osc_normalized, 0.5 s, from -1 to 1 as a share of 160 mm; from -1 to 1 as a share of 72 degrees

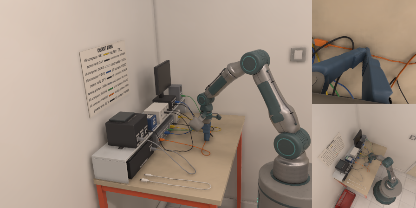R 498 -167 835, 0 0 -100, -12 99 0, 0. Base. Camera -30 1352 1594, 46 -83 -31, -88 -46 -8

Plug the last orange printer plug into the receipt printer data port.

[-0.313, 0.089, 0.003, 0.005, 0.000, 0.097, 1.00, 0.000, 0.000, 0.000]
